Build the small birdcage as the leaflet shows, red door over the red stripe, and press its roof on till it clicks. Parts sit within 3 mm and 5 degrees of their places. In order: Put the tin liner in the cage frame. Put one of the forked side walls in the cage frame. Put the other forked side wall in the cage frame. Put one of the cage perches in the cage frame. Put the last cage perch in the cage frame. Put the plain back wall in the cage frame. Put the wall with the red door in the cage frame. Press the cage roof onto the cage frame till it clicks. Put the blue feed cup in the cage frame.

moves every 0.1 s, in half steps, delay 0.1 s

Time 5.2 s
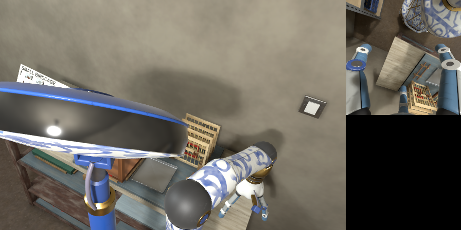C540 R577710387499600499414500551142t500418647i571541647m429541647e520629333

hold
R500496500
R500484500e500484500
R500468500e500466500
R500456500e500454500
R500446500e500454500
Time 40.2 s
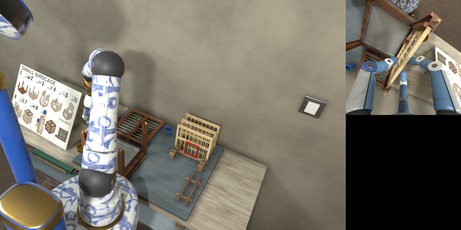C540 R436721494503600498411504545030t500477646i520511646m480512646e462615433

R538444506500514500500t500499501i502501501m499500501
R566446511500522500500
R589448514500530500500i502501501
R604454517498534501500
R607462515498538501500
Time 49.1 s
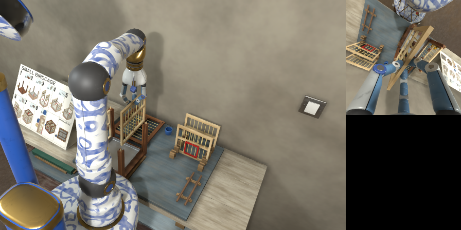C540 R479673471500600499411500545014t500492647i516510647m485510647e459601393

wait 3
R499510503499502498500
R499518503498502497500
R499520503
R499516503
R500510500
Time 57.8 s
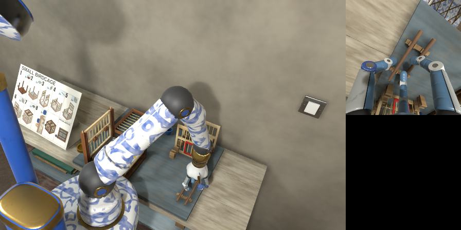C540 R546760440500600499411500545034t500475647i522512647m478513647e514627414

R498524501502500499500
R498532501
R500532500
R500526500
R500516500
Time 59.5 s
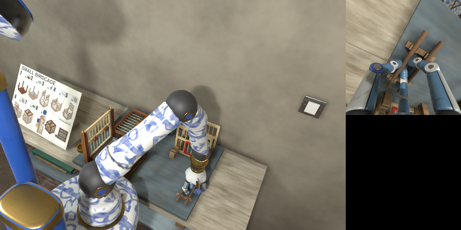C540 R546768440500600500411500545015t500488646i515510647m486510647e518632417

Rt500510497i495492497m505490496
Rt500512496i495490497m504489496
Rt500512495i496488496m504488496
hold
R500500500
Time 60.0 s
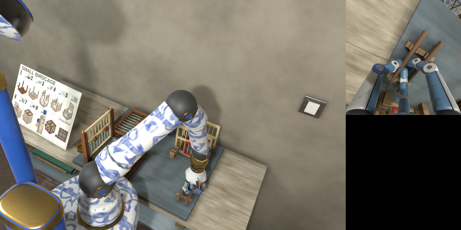C540 R546768440500600500411500545012t500489648i513509647m487509647e518632417

R500486500
R497470502
R483450510501508502500
R465436520501516502500
R448428530500522500500
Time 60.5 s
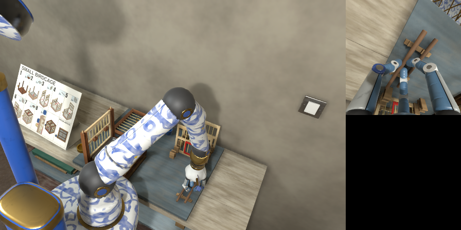C540 R545762441500600500412500547012t500488649i513508647m487508647e515628415

R437426538498526501500
R431426540498528501500
R429428541499532503500
R429428541501534502500
R427428542499536503500
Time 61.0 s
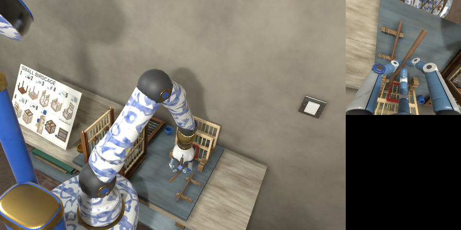C540 R529743450500600499425501566012t500488649i513508647m488508647e496614415

R427430542498536501500
R425432543498536501500
R424436544501538502500
R424440544501538502500
R421446547499538503500
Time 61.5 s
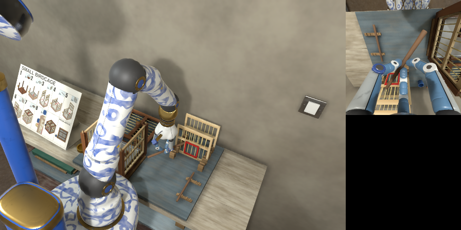C540 R510725461501600499451501587012t500488649i513508647m488508647e478606411

R416452550499538503500
R412460552499538503500
R411468553501536502500
R410478556500534500500
R408486557500532500500
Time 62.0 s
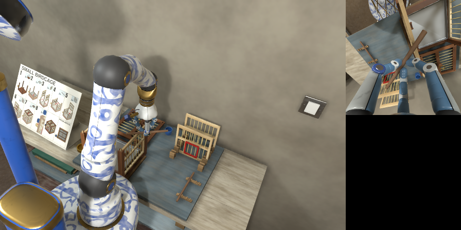C540 R488713474500600499483501598012t500488649i513508647m488508647e469605410

R408496557501532502500
R411504553501528502500
R423514546501524502500
R440524537501518502500
R463528524501512502500
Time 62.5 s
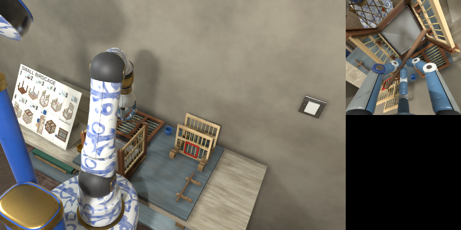C540 R466713489500600498509502600012t500488649i513508647m488508647e465608420

R481526511
R493514504503502501500
hold
hold
hold
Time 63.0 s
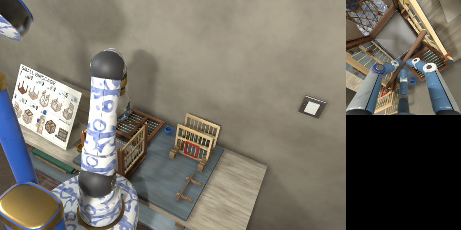C540 R460718492500600499515501599012t500488649i513508647m488508647e464610425

hold
hold
R503520501500502500500
R503538501498504501500
R501548502498510501500
R501548502500516500500
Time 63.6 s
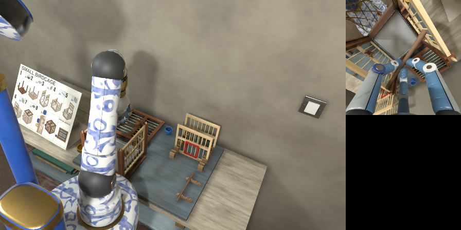C540 R461722492499600499516501599012t500488649i513508647m488508647e465611427

R501540502502524499500
R503532501502530499500
R503526501500532500500
R500524500500530500500
R501522502500520500500
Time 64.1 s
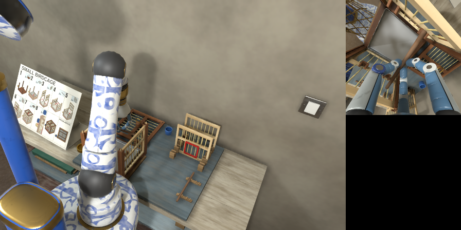C540 R461732492499600498537502593012t500488649i513508647m488508647e464614433

R500518500500510500500
R500512500
hold
hold
hold
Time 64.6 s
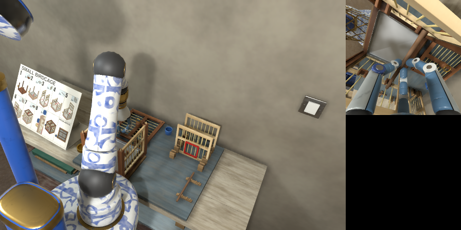C540 R461736493499600498546502589012t500488649i513508647m488508647e463616435

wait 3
R499504498503500501500
R499508498
R499510498
R500512500
R500510500
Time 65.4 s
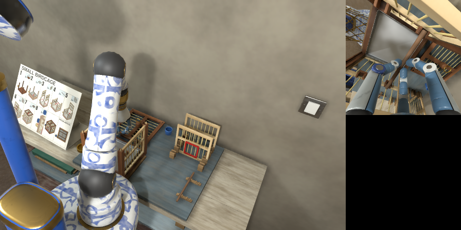C540 R461737492499600499546501589012t500488649i513508647m488508647e464616435

R500508500
hold
R500502500
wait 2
Rt500507497i500500499m499500500
Rt500501500i499500500m501500500
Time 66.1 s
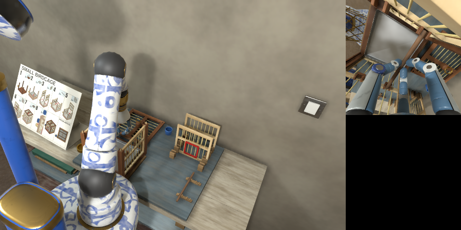C540 R461739492499600500546501589012t500488649i513508647m488508647e464617437

Rt500499500i501500500m499500500
Rt500498500i502499500m498499500
R501500502t500498500i503500500m497500500
Rt500497500i503501500m497501500
R501500502t500490498i507503500m492504500
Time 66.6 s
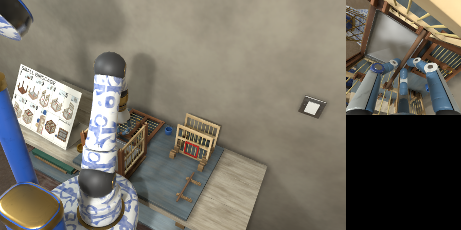C540 R461739493499600499546501589017t500485649i515509647m486509647e464617437

R501500502t500488497i509505499m490505499
Rt500492498i506503500m493503500
Rt500497499i502501500m497501500
Rt500501500m501499500
Rm501499500
R500496500
R500480500
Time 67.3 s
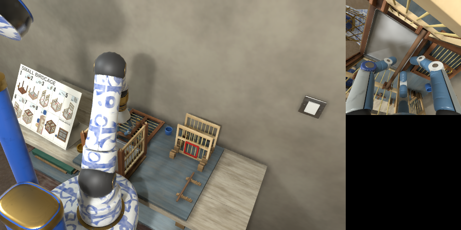C540 R461739493499600499546501589034t500475647i522513647m478513647e464617437

R502462499
R510438494500492500500
R523420487500480500500
R545420474500472500500
R564432463499466498500
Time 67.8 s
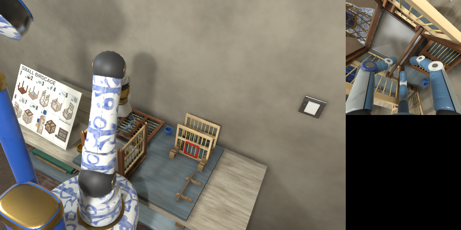C540 R463727492499600500540500592034t500475647i522513647m478513647e464612429

R578450455497462499500
R583466452498462501500
R584482454498462501500
R583494455499462498500
R579506457499462498500
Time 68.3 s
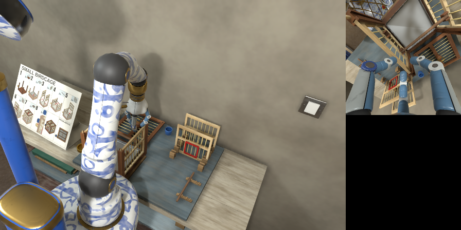C540 R482715481499600500509500600034t500475647i522513647m478512647e469606415

R577514458499462498500
R577520461499460498500
R572526461497460499500
R569532463499462498500
R569536463499462498500
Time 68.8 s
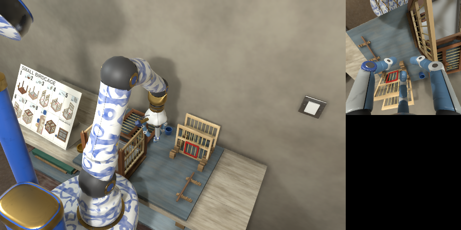C540 R502719470499600499473501596034t500475647i522513647m478512647e475606412

R566540462499462498500
R564546463500462500500
R561552463500462500500
R561554461501462497500
R560558459501462497500
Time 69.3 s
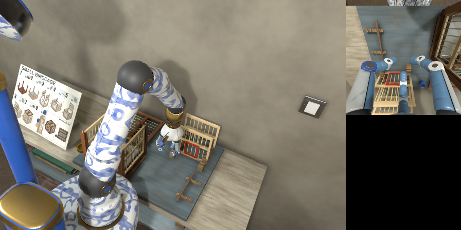C540 R519730460498600499442500582034t500475647i522513647m478512647e486610414

R559562457501462497500
R559570455499462498500
R554574453500462500500
R542574460502468499500
R527566471501476497500
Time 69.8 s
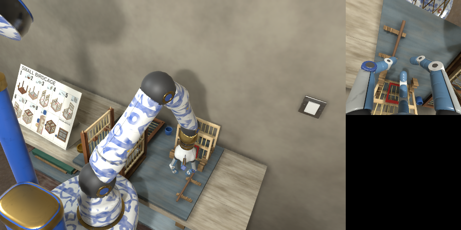C540 R534748448499600499418500557034t500475647i522513647m478512647e502618415

R514552485501484497500
R506536494499490498500
R501518497
hold
hold
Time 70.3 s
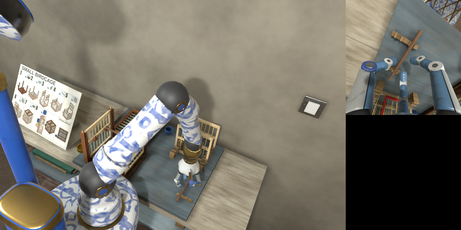C540 R538760444500600499411500545034t500475647i522513647m478512647e511625417

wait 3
R500500500
hold
hold
R500512500500498500500
R498524501
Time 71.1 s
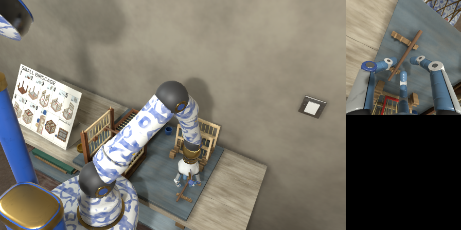C540 R538760444500600499411500545034t500475647i522513647m478512647e511625417

R499532503
R500532500502500499500
R500526500
R499516498
R500506500
